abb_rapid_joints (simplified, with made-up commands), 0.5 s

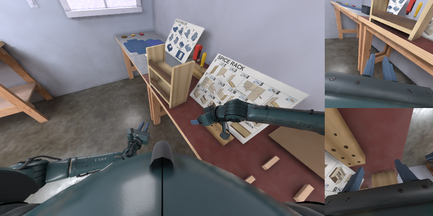R joints 74 64 -98 126 47 -52 47, 432 -192 855, 46 25 -85, -48 88 0, 78. L joints 26 38 -84 99 -60 -55 -69, 464 102 758, 95 -25 -19, -25 -97 0, 20. Torso joints 385. Base. Head 0 49. Camera 108 0 1310, 66 0 -75, 0 -100 0
T_ROB_R: MoveAbsJ [73.6,63.6,-98.4,125.6,47.0,-52.1,46.9], v10, fine, tool0;
T_ROB_R: g_MoveTo 78.1;
T_ROB_L: MoveAbsJ [26.5,37.8,-84.3,98.6,-60.0,-54.8,-69.4], v10, fine, tool0;
T_ROB_L: g_MoveTo 19.8;
Set_torso [384.6];
Set_base [0.0,0.0,0.0];
Set_head [0.0,48.7];

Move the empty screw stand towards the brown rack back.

T_ROB_R: MoveAbsJ [74.1,80.1,-98.6,125.9,58.1,-43.5,28.3], v200, fine, tool0;
T_ROB_L: MoveAbsJ [26.5,37.8,-84.3,98.5,-60.0,-54.8,-69.3], v10, fine, tool0;
Set_base [0.0,0.2,0.0];
Set_head [-0.1,48.6];
